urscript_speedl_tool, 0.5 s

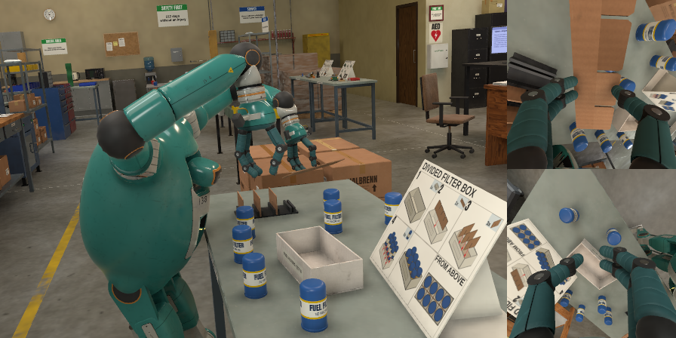R 6 257 1096, 10 99 -7, -89 12 44, 23, tips 0 -20 145, 12 19 146, -12 19 146. L 151 403 1724, 26 91 -31, 58 -41 -71, 49, tips 0 38 145, 12 -28 147, -12 -28 147. Base. Camera 576, -2 23 97, 100 7 0

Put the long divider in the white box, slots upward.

speedl(in_tool([0.000, 0.000, 0.000, 0.00, 0.00, 0.00]), a=5) # right
rq_move(209) # right
set_thumb([0.000, 0.000, 0.000]) # right
set_index([0.000, 0.000, 0.000]) # right
set_middle([0.000, 0.000, 0.000]) # right
speedl(in_tool([-0.040, 0.027, -0.009, -0.07, -0.21, 0.46]), a=5) # left
rq_move(186) # left
set_thumb([0.000, 0.000, 0.000]) # left
set_index([0.000, 0.000, 0.000]) # left
set_middle([0.000, 0.000, 0.000]) # left
set_base([0.000, 0.000, 0.000])
